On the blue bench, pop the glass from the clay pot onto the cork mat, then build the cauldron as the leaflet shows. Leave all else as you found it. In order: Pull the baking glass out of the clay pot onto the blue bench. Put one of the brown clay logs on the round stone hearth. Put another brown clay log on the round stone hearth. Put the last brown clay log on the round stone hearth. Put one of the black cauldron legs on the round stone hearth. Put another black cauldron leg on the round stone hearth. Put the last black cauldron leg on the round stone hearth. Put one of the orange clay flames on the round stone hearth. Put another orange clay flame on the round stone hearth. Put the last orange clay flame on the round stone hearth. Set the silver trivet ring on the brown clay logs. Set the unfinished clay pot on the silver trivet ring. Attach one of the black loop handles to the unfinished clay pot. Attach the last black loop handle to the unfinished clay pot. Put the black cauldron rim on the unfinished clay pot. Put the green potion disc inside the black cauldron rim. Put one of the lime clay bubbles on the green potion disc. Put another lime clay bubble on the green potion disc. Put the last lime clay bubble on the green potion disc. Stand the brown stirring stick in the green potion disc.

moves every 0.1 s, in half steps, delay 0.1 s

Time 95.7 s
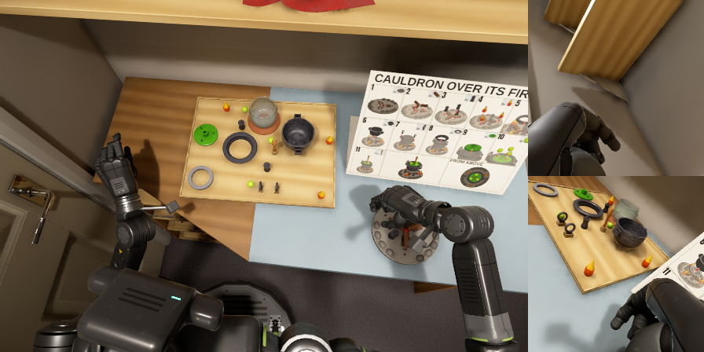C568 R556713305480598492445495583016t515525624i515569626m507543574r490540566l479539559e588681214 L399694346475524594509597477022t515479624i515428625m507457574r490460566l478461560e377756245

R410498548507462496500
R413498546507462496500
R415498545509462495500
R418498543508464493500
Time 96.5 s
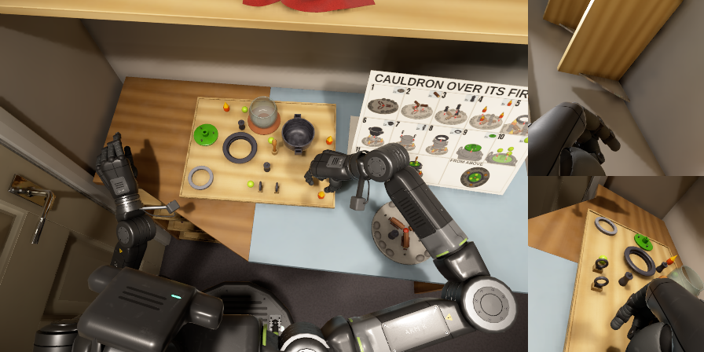C568 R521713325493600494409496541016t515525624i515569626m507543574r490540566l479539559e585673254 L399694346475524594509597477022t515479624i515428625m507457574r490460566l478461560e377756245

R407502547509464495500
R403502549508464493500e434482602
R410502545506468494500
R424504537505476497500
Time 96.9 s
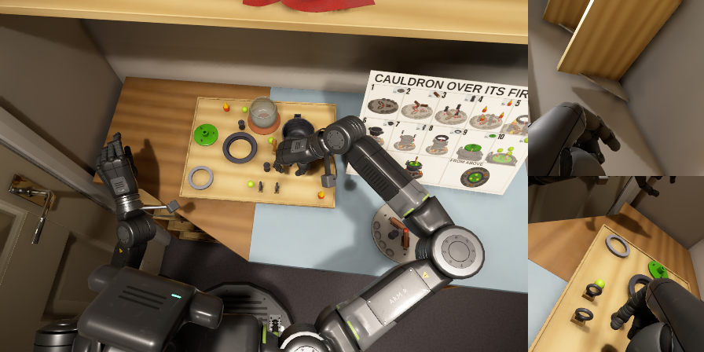C568 R499715337499600498401499512016t515525624i515569626m507543574r490540566l479539559e570669281 L399694346475524594509597477022t515479624i515428625m507457574r490460566l478461560e377756246

R445506525504484500500
R465504516504490500500
R482502508
hold
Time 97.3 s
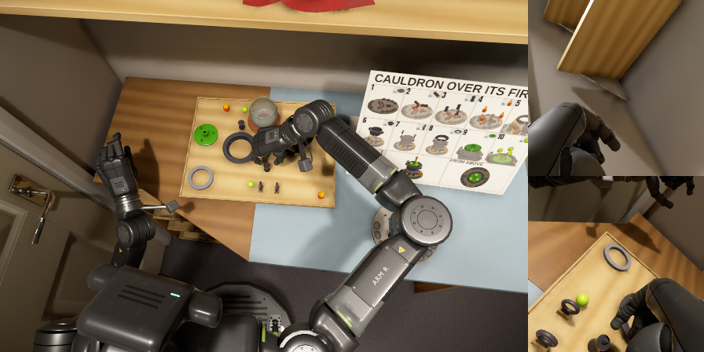C568 R489716342500600500400500501016t515525624i515569626m507543574r490540566l479539559e564670287 L398694346475524594509597477022t515479624i515428625m507457574r490460566l478461560e377756246

hold
hold
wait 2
R500498496
R501498495
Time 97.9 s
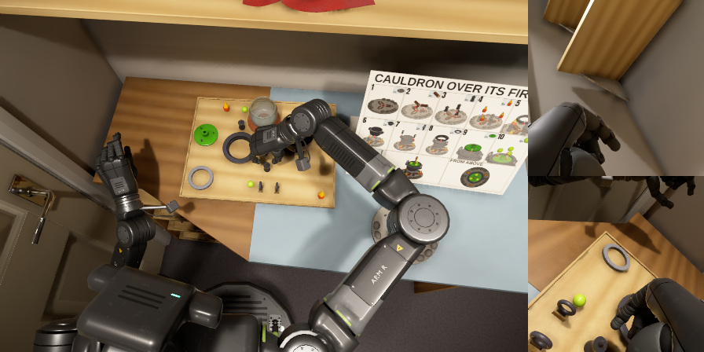C568 R488716343500600500400500501016t515525624i515569626m507543574r490540566l479539559e563670288 L399694346475524594509597477022t515479624i515428625m507457574r490460566l478461560e377756245

hold
hold
hold
R498520501499500498500
R498540501
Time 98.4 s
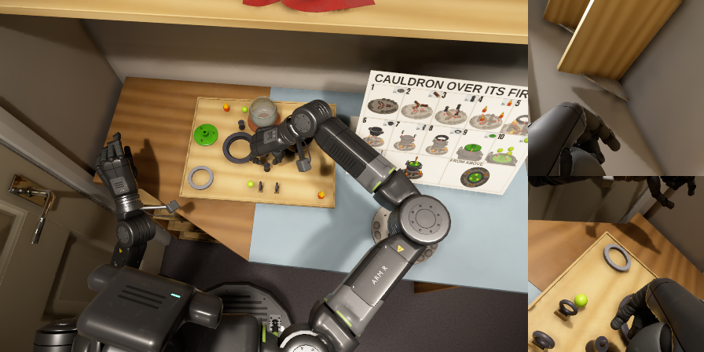C568 R489716343500600500400500501016t515525624i515569626m507543574r490540566l479539559e563671288 L399694346475524594509597477022t515479624i515428625m507457574r490460566l478461560e377756245

R498540501e498512504
R499526498e500506500
R498510497e500502500
R500504496
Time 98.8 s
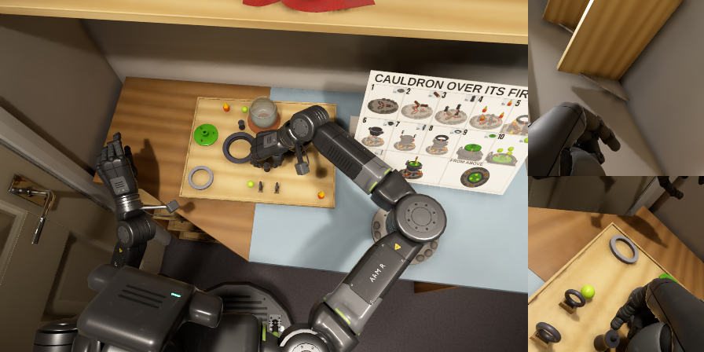C568 R489724343501600500400501501016t515525624i515569626m507543574r490540566l479539559e563673288 L399694346475524594509597477022t515479624i515428625m507457574r490460566l478461560e377756245

hold
Rt500503500i500496500
Rt500505500i500494500
Rt500505500i500494500
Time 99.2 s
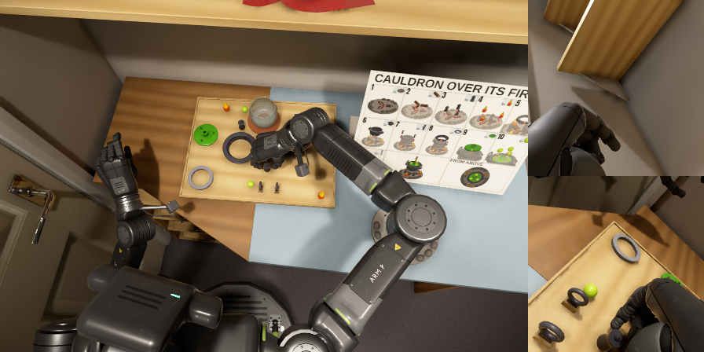C568 R489725343501600500400501501015t515526624i515568626m507543574r490540566l479539559e563673288 L399694346475524594509597477022t515479624i515428625m507457574r490460566l478461560e377756245

Rt500505500i501494500
Rt500504500i501494500
Rt500504500i501494500
Rt500502500
